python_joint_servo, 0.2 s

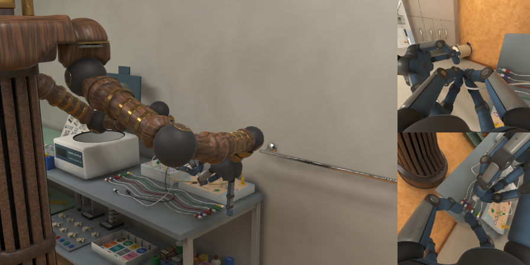R joints 100 74 -105 110 115 -74 4, 457 -411 197, 0 71 -71, 100 -1 0, 12, tips 0 -16 163, 147 0 156, 0 16 163, -143 0 161. L joints 8 51 -82 108 53 -62 47, 459 -356 232, 0 -71 -71, -70 50 -50, 6, tips 0 14 179, 13 0 178, 0 -11 179, -13 -1 179. Torso joints 432. Base. Camera -650 -1413 755, 71 66 -24, 68 -73 -1
right.servo_j([1.738, 1.288, -1.838, 1.919, 2.001, -1.292, 0.078])
right.gripper.move(0.012)
right.move_thumb(0.000, -0.016, 0.163)
right.move_index(0.147, 0.000, 0.156)
right.move_middle(0.000, 0.016, 0.163)
right.move_ring(-0.143, 0.000, 0.161)
left.servo_j([0.142, 0.898, -1.437, 1.892, 0.916, -1.080, 0.816])
left.gripper.move(0.006)
left.move_thumb(0.000, 0.014, 0.179)
left.move_index(0.013, 0.000, 0.178)
left.move_middle(0.000, -0.011, 0.179)
left.move_ring(-0.013, -0.001, 0.179)
torso.move(0.432)
base.move(0.000, 0.000, 0.000)

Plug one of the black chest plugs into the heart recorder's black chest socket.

right.servo_j([1.748, 1.308, -1.810, 1.882, 2.035, -1.335, 0.041])
right.move_thumb(0.000, -0.015, 0.163)
right.move_index(0.147, 0.000, 0.157)
right.move_middle(0.000, 0.015, 0.163)
right.move_ring(-0.148, 0.000, 0.156)
left.servo_j([0.225, 0.886, -1.465, 1.954, 0.908, -1.109, 0.837])
left.gripper.move(0.000)
left.move_thumb(0.000, -0.014, 0.159)
left.move_index(-0.025, 0.000, 0.148)
left.move_middle(0.000, 0.028, 0.149)
left.move_ring(0.025, 0.001, 0.149)
